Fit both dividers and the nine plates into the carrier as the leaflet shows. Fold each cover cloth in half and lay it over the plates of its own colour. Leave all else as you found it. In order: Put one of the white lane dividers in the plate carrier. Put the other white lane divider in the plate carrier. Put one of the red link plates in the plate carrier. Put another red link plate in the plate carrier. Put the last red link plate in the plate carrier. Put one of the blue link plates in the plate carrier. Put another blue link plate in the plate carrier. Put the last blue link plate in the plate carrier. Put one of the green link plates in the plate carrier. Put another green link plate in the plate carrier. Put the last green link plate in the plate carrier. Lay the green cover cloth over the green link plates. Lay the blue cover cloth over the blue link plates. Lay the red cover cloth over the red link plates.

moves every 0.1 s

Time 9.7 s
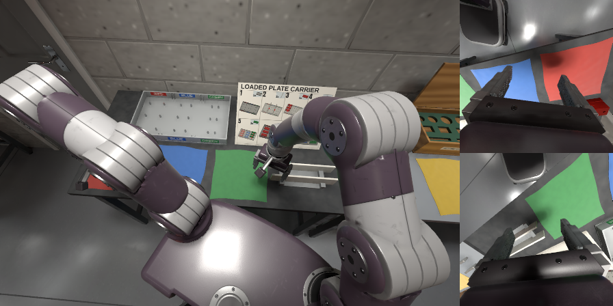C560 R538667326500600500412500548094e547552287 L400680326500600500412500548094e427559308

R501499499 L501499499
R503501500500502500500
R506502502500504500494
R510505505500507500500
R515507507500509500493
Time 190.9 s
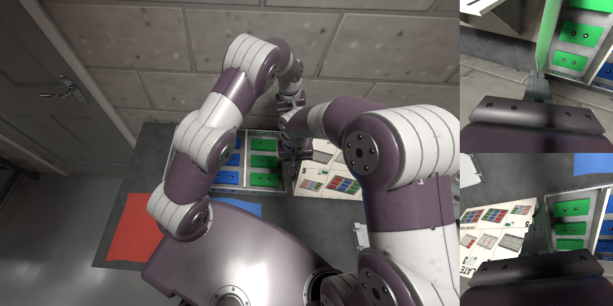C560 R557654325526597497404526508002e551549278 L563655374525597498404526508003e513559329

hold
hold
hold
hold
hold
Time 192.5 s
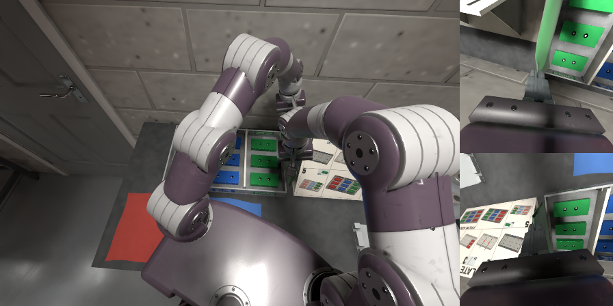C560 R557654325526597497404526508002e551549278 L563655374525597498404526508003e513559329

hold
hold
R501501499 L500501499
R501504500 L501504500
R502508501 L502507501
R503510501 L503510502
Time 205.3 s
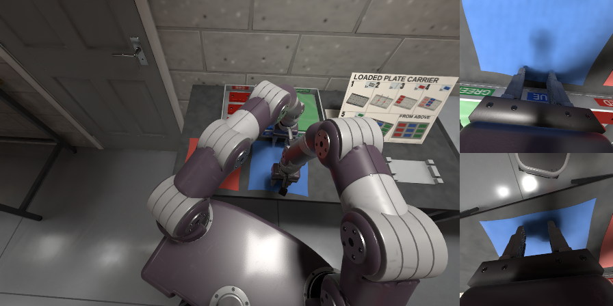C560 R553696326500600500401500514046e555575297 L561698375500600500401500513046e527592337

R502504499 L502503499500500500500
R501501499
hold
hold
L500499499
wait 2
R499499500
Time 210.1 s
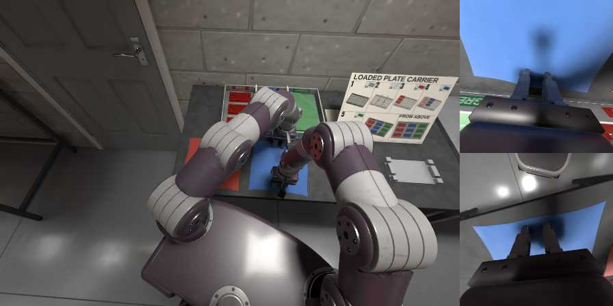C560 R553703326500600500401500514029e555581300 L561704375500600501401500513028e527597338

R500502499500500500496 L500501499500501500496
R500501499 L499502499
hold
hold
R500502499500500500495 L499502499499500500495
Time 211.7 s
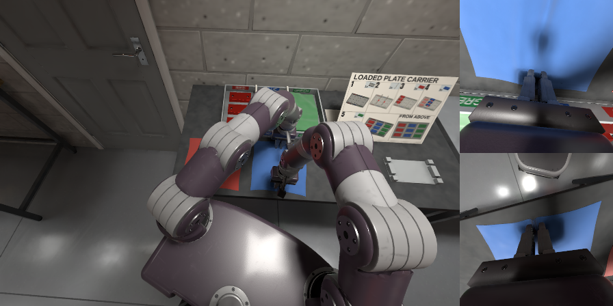C560 R553703326500600500401500514013e555581300 L561704375500600500401500514013e527597338

R500501498500500500494 L500502499500500500494
R500502498500500500494 L500501499500500500494
R500502498500500500495
L500502499500500500495
hold
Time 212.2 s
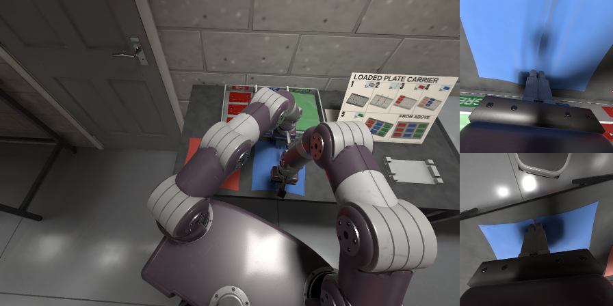C560 R553703326500600500401500514002e555581300 L561704375500600500401500514002e527597338

hold
L499501499
hold
hold
L500502499
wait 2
R500499498 L499500499
R499497498 L499497499
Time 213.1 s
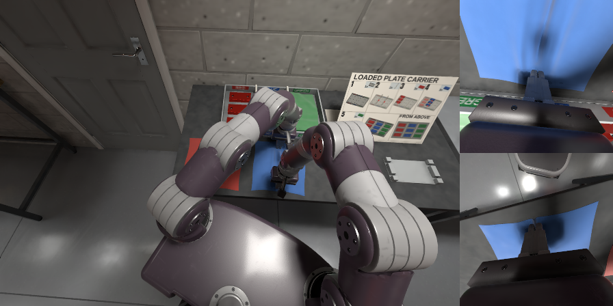C560 R553702326500600500401500514002e555581299 L561704375500600500401500514002e527597338

R499494498 L500494499
R500490498 L500490499
R500487498 L499487499
R500486499 L499485500
R499485499 L500484500
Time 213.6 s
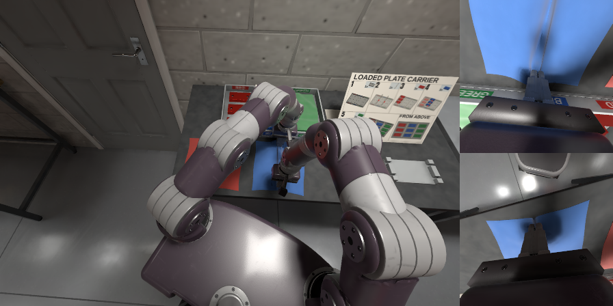C560 R553697326500600500401500514002e555576298 L561698375500600500401500514002e527593337

R500485499 L500484499
R500487499 L500487499
R500489499 L500489499
R500492498 L500492499
R500494499 L500493499500499500500
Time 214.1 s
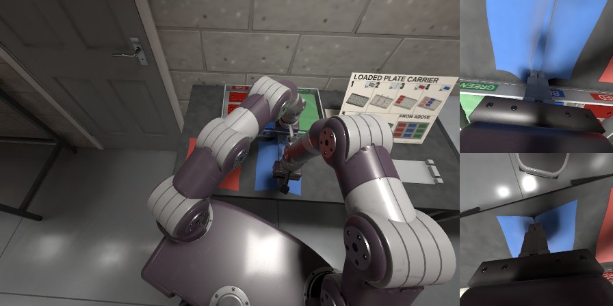C560 R553691326500600500401500514002e555571295 L561693375500600500401500514002e526588336

hold
hold
hold
hold
R499496498 L499496499
R499492498500500499500 L499492499500500499500
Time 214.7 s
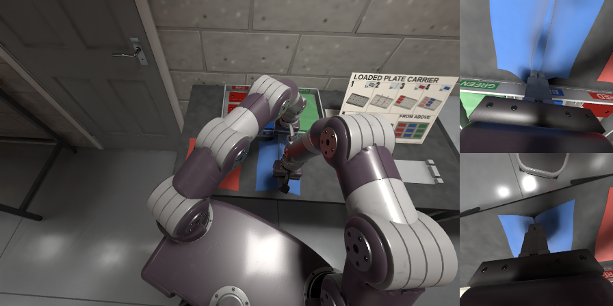C560 R553690326500600500401500514002e555570294 L561691375500600500401500513002e526587336

R500489499 L500488499
R500486499500500498500 L500486499500500498500
R500482499500500498500 L500482499
R499479499500500497500 L499478499500500498500
R500477499499500497500 L499477499500500497500
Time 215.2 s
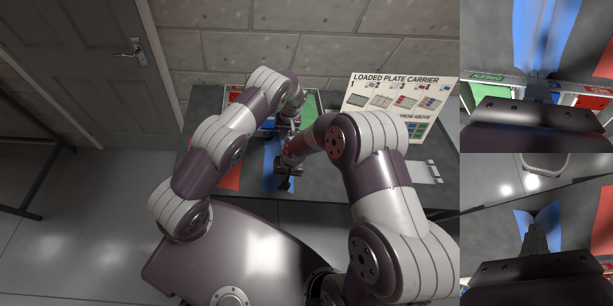C560 R553681326504600500401504514002e554564291 L561682375504600500401504513002e524580335

R501477499499500497500 L500477499500500496500
R501477499499499496500 L500477499499500496500
R502477499499499495500 L500477499499499496500
R502477499499499495500 L500477500499499496500
R503478498499499495500 L500477499499499495500
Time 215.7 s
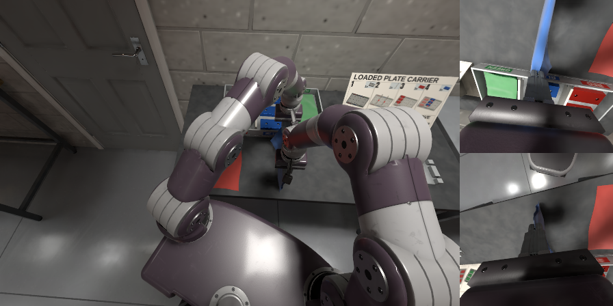C560 R554669326511599499401511512002e553557286 L561671375511599499401511512002e520571333

R504477499499498495500 L501477499500498495500
R504477499499498494500 L501477499500498494500
R504477498499498494500 L501477499499498494500
R504477498500498494500 L500477498499498494500
R503481498499499494500 L500479498499498495500
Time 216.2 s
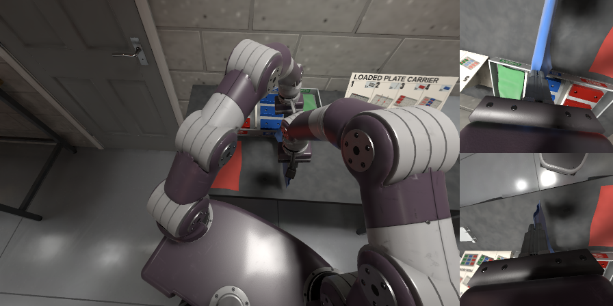C560 R556658326520598499402520509002e552551280 L562660375521598499403521509002e514562331

R503484499499499495500 L500483499499499496500
R502488499499499497500 L500487500500499497500
R502491499500499498500 L501491499500499498500
R501495499
L500498499500500499500
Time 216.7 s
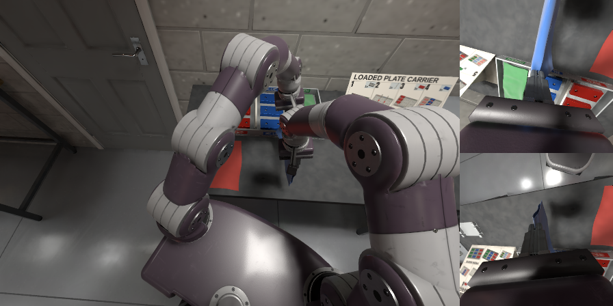C560 R557653326525597499404525507002e551548278 L562654375525597498404525507002e512559329

R500499499
hold
hold
L500499498
hold
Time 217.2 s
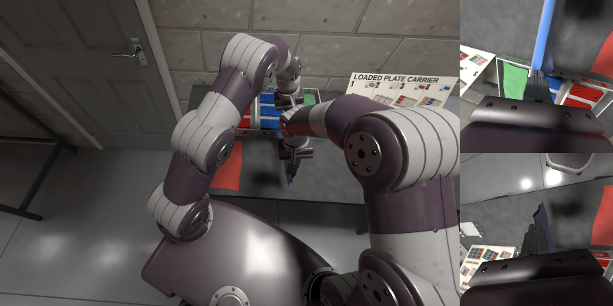C560 R557653326525597499404525507002e551548278 L562654375526597498404526507002e512559329

hold
hold
hold
hold
B502501500
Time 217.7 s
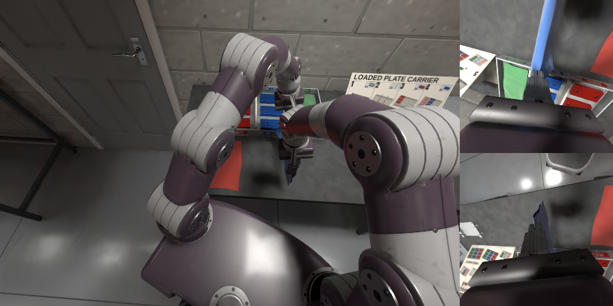C560 R557653326525597499404525507002e551548278 L562654375526597498404526507002e512559329

B509502500
B520505500
B531508500
B540510501
B548512501
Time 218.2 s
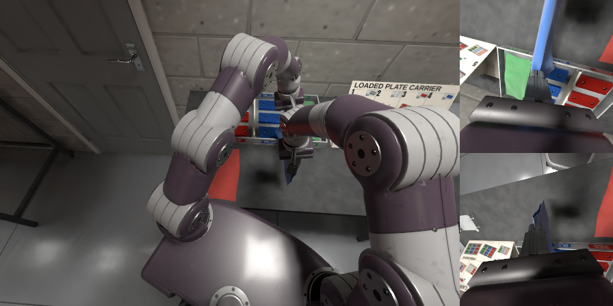C560 R558653326525597499404525507002e551548276 L562654375526597499404526507002e512559327

B555514500
B559515500
B562515501
B563515501
B562515500
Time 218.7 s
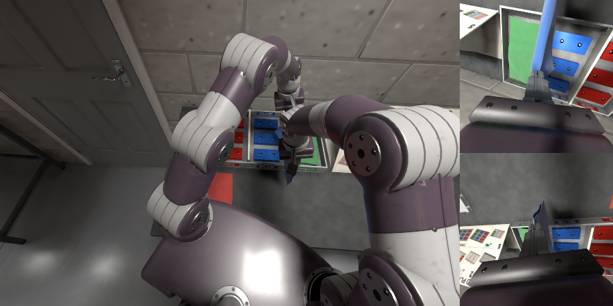C560 R557653326525597499404525507002e551549278 L562654375526597498404526507002e512559329

B558515500
R499499497500500499500 B554514501
B547512501
B539510500
B530508500
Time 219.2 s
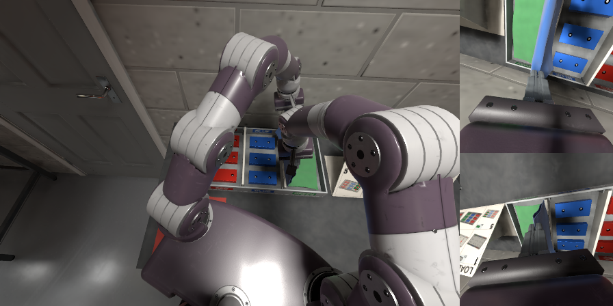C560 R557653325526597498404526507002e550548276 L562654374526597498404526507002e512559328

B520505500
hold
hold
hold
hold
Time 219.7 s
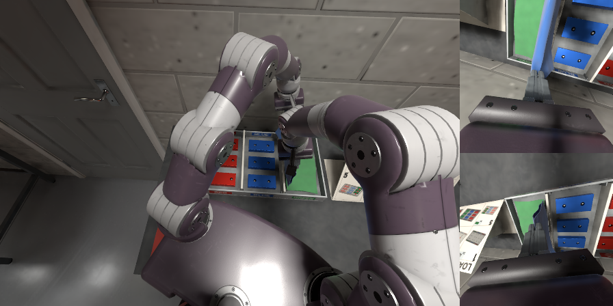C560 R557652325526597499404526507002e551548278 L562654375526597499404526507002e512558329

hold
R501500502
hold
hold
hold
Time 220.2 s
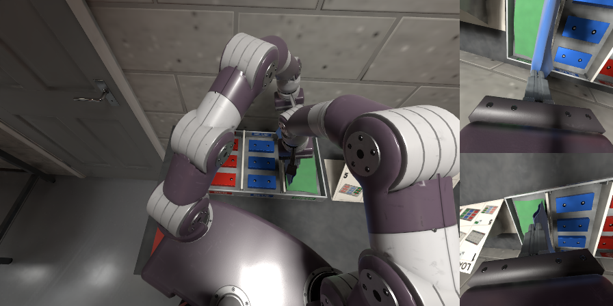C560 R557653326526597498404526507002e551549278 L562654375526597498404526507002e512559329

hold
hold
hold
hold
hold
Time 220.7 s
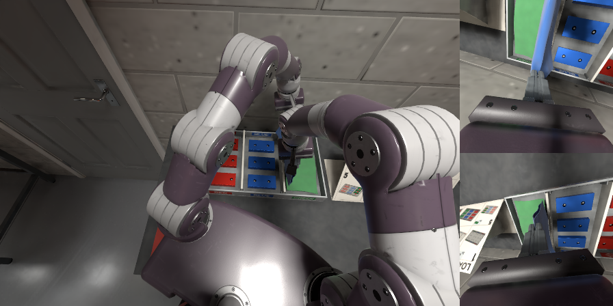C560 R557653326526597498404526507002e551549278 L562654375526597498404526507002e512559329

hold
hold
hold
hold
hold
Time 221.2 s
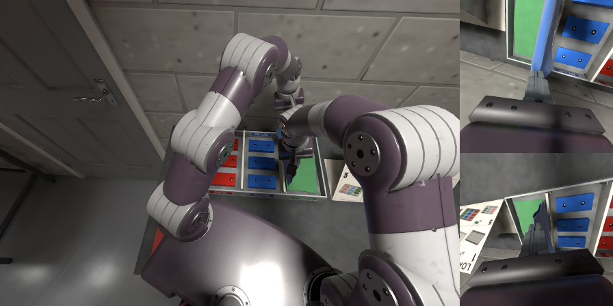C560 R557653326526597498404526507002e551549278 L562654375526597498404526507002e512559329

hold
R501501498 L501501498
R502504498 L502504498
R503508497 L503507498
R503510497 L503509497
R500512497 L501512497
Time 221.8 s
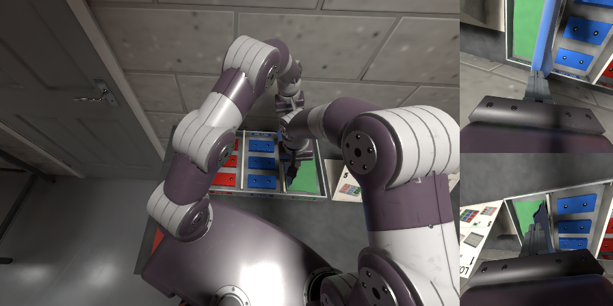C560 R558656325526597498404526507002e551550279 L563657374526597498404526507002e513561330

R496514498500500499500 L497513497500500499500
R490511498 L490511499
R485507500500500499500 L484507500500500498500
R482504500500500498500 L482504500500500498500
R482504500 L482504499500500498500
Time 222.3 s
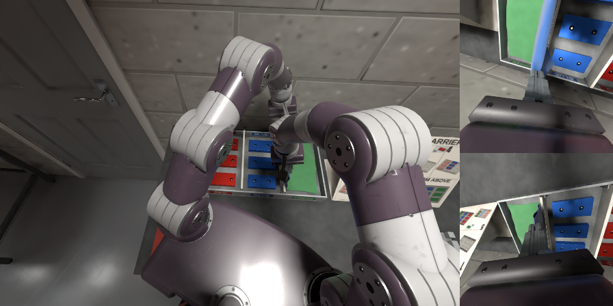C560 R553661325528596498404528507002e547554282 L558663374528596498404528507002e511561331

R483506500500500498500 L484506500
R484509501 L485508500500500498500
R486510500500500498500 L486510500
R487511500500500498500 L486511500500499498500
R487512499500500498500 L487511499500500498500
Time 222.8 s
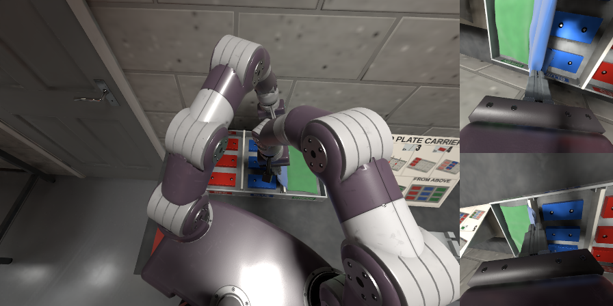C560 R545666326532595497406532507002e541558285 L550668375531595498405531507002e507562334

R487512500500500498500 L487511499500500497500
R487512500500500498500 L488512499500500497500
R488512500500500498500 L488512500
R488512499500500498500 L488513500500500498500
R489513499500499498500 L489513500500500498500
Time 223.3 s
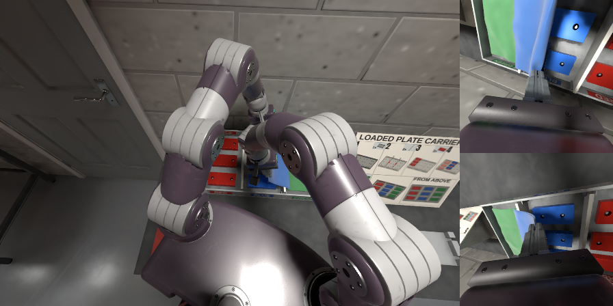C560 R538673326536593496407536507002e535565288 L543675375535593497407536507002e503566337

R489514500 L489513500500500498500
R490514500501500499500 L490513500500500498500
R490514500501500498500 L490514499500499498500
R489514499500500498500 L490514499
R489514499 L489514499500500499500
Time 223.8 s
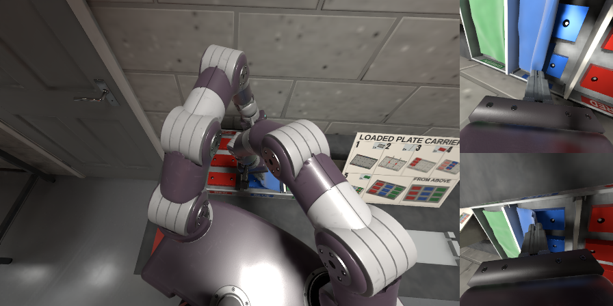C560 R532681327539592497408539507002e529573291 L537682376538592497408539507002e500571340

R490514499 L490513500500500499500
R492512499 L491511500500500499500
R493510499500500499500 L493509500
R494507499 L495507499
R496505499 L496505499
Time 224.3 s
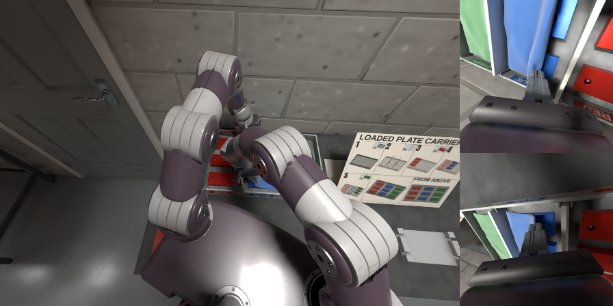C560 R528687327540591496409541507002e525579293 L533689376540592497408540507002e497576343

R498502499501500501500
R500500499
hold
hold
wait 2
R500500499 L499500498
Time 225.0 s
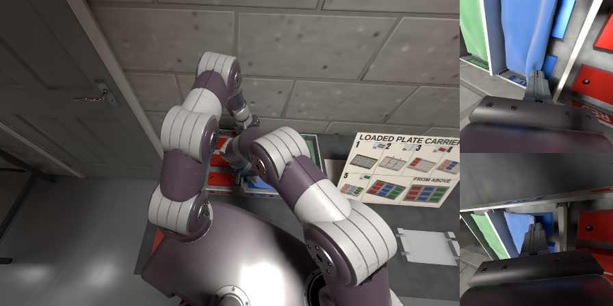C560 R527688327539592497408540507002e525579293 L532689376539592497408540507002e497576343

R499500498 L498500498
R498501498 L497501499
R498502498 L496502499
R498502499 L495502499
R497502499 L496502499501500499500
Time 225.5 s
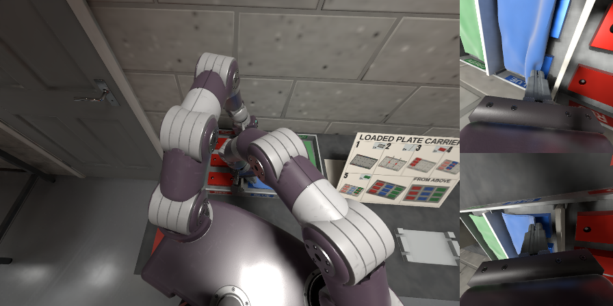C560 R526689327540592497408540507002e524581293 L530691376540592497408540507002e496577344

R498502499 L497501498
R499501498 L498500498
L499500499
hold
R500499499 L500499499
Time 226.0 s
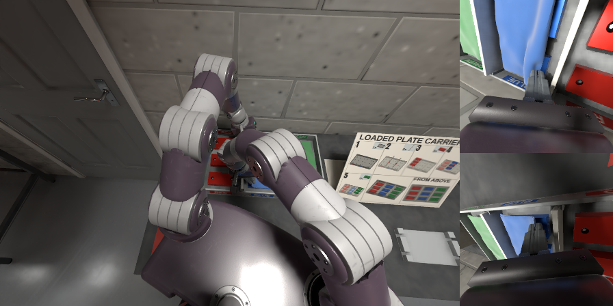C560 R526690327539592497408540507002e524581293 L529691376540591497409540507002e495577344

R500499499500500499500
hold
hold
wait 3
R501500498 L501499499
hold
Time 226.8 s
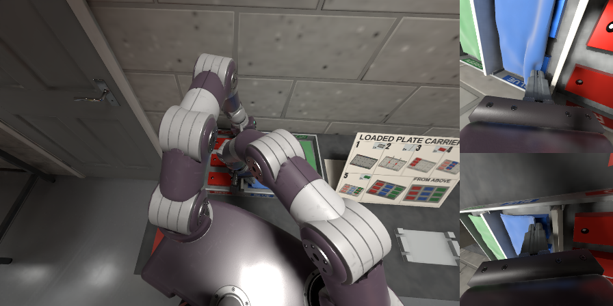C560 R526690327540592497409540507002e524582293 L529691376540591497409540507002e495577344

R501499499
hold
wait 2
R500499498500500500514 L501499499500500500514
R500499498500500500513 L501499499500500500513
hold
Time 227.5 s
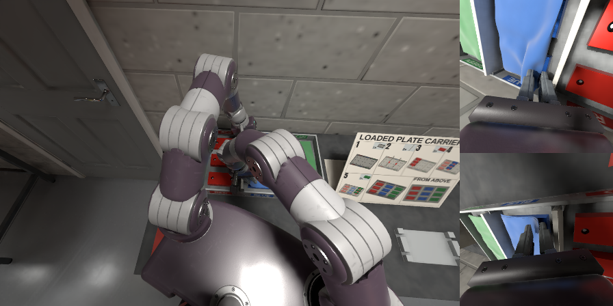C560 R526690327540592497409540507016e524581293 L529691376540592497409540507015e495577344

hold
hold
L500498498
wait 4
R500497499 L499497499
R498494500 L498494499500500501500
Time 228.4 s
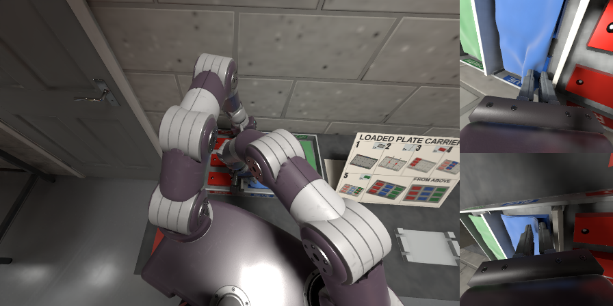C560 R526690327540591497409540507015e524581293 L529691376540591497409540507015e495577344

R496490500500500501500 L496490499
R495487500500500501503 L495488499500500501503
R495484499501500502500 L494485499500500501500
R494483499501500503508 L493482499500500503508
R492481500500500504500 L492481499500500505500
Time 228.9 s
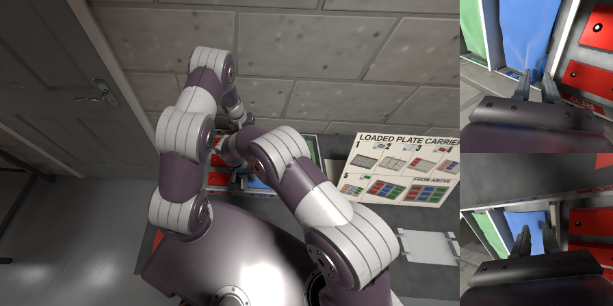C560 R523683327537593498408537507026e524576291 L526684376538592497408538507026e494571342

R492481500500500506510 L492480500500500507510
R493481499500500508500 L492481499500500508500
R493481499501500508506 L493481499501500508507
R494483500501500507500 L494483499501500508500
R495486500500500506504 L495486499500500507503
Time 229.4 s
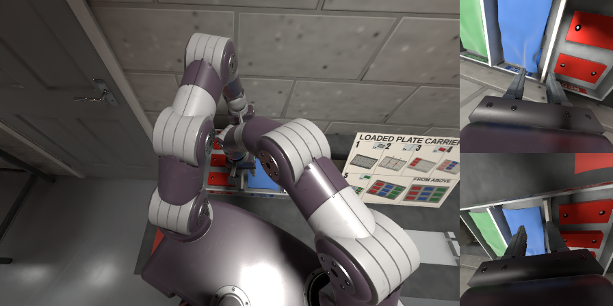C560 R519673328526597499404526507042e528567287 L522675377526597499404526507043e494562338

R496489499500500505500 L496490499500500505500
R497492499500500503500 L497492499500500504500
hold
hold
L500499499
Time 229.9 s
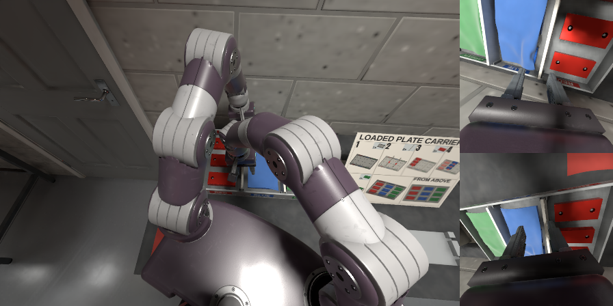C560 R517670328521598499402521507046e529564286 L521672377520598498402520507046e495560336

hold
hold
B496500506
B490501515
B483501526
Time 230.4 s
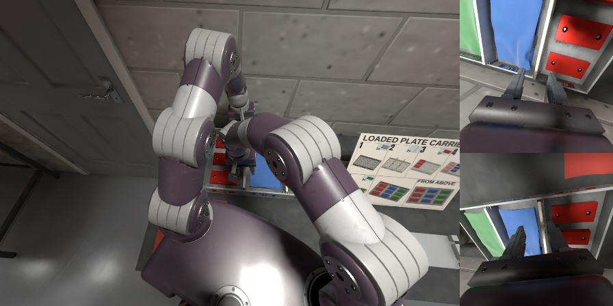C560 R517670327521598498402521507046e529564286 L520672376520598498402520507046e495560336

B476501537
R499498497 B469501547
B463501556
B459501564
B455501571
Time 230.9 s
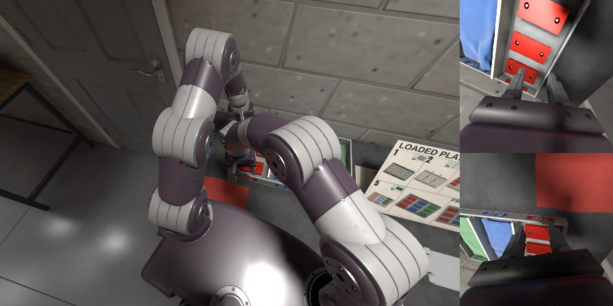C560 R517670327521598499402521507046e532564287 L521672377520598498402520507046e498560338

B451501576
B448501579
B447501581
B447500582
B448500580
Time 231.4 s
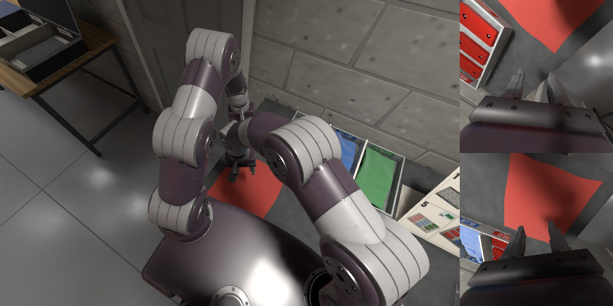C560 R518670327521598499403521507046e533564288 L521672377521598498402521507046e500560339

R502499499500500501500 B450500577
B453501573
B457501567
B461501560
B467501551
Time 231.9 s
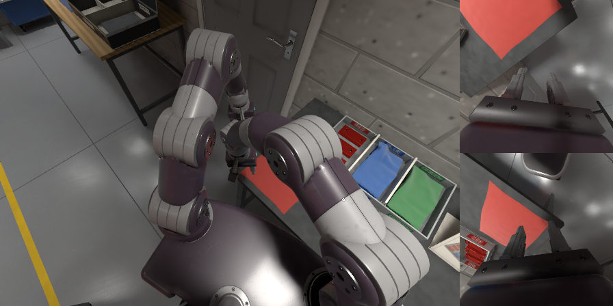C560 R518670328521598498402521507046e532564288 L521672377521598498402521507046e498560338

B473501541
B480501531
B487501520
B494501509
hold
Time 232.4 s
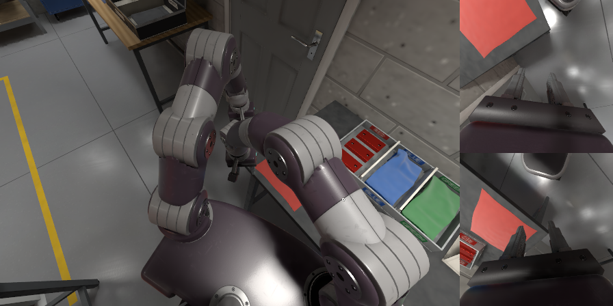C560 R518670328521598499402521507046e530564287 L521671377521598499402521507046e495560337

hold
hold
hold
hold
hold
